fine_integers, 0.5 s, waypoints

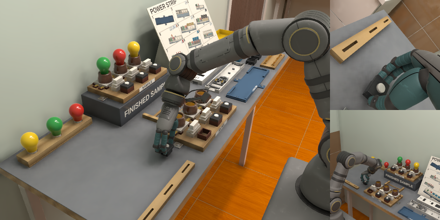R 463 116 32, 0 0 -100, -2 100 0, 29, tips 13 19 105, 20 60 105, 5 60 105. Base. Camera 119 680 578, 44 -71 -54, -85 -53 0
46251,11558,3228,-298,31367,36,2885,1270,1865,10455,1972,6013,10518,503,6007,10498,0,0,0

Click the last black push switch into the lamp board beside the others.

42284,4477,9352,-181,31373,26,1390,1565,4768,9436,1878,4476,10100,456,4585,10004,-12,-11,0
